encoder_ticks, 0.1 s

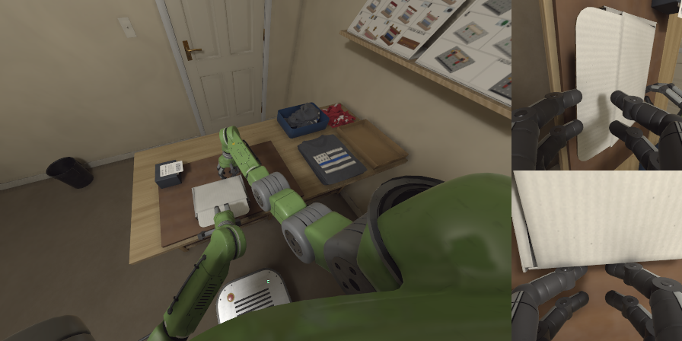R joints -10 33 23 36 154 110 64, 629 -54 861, 0 17 -99, -1 99 17, 17, tips 19 -17 147, 18 17 146, -18 17 147, -18 -17 146. L joints -53 -48 58 100 118 103 17, 380 8 939, 62 0 -78, 78 0 62, 29, tips 18 21 147, 18 -23 147, -18 -22 147, -18 22 147. Torso joints 753. Base. Camera 102 -24 1590, 56 -19 -81, -33 -94 0
1931,2422,2313,2458,3802,3302,2781,17,19,-17,147,18,17,146,-18,17,147,-18,-17,146,1442,1497,2710,3184,3389,3217,2245,29,18,21,147,18,-23,147,-18,-22,147,-18,22,147,753,0,0,2048

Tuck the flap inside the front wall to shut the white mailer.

1931,2423,2312,2458,3802,3302,2781,18,19,-17,147,18,17,146,-18,16,146,-18,-16,146,1345,1480,2629,3208,3307,3139,2410,18,18,15,147,18,-17,147,-18,-16,147,-18,16,147,753,0,0,2048
